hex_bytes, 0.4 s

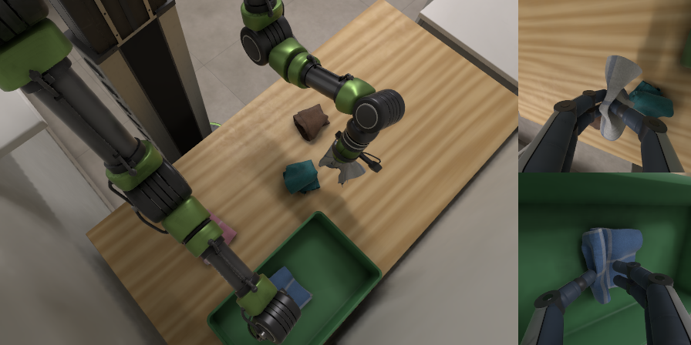R 54 918 -51, 27 93 26, 67 -37 64, 23, tips 0 -20 145, 12 20 146, -12 19 147. L 244 774 324, 26 94 22, -71 34 -61, 0, tips 0 11 144, 12 -3 146, -12 -3 147. Base. Camera 1750, 1 94 33, 100 -1 0

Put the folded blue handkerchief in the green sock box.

7FB89E724A0280B801D0F800800800800800800800800800800800800800800800FFF800800800800800800800800800800800800
